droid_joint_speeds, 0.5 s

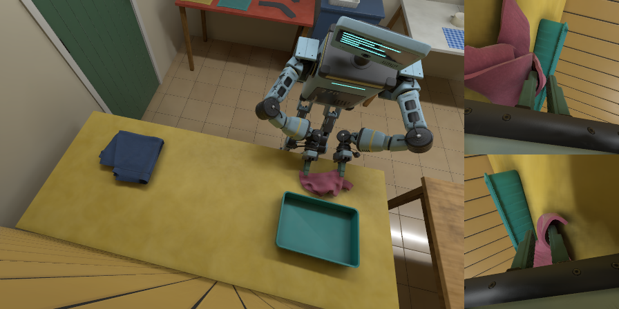R joints 107 25 -118 115 5 -84 24, 546 -87 40, 89 2 -46, -46 -1 -89, 22. L joints 114 17 -129 119 1 -100 38, 524 86 74, 96 3 -27, 27 1 96, 16. Torso joints 407. Base. Camera 1109 -379 1126, -46 -10 -88, -25 97 3

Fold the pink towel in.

[-0.01, 0.00, 0.00, -0.01, -0.01, 0.00, 0.01, 1.00, -0.01, -0.01, 0.00, 0.00, 0.00, -0.01, -0.01, 1.00, 0.000, 0.000, 0.000, 0.000]
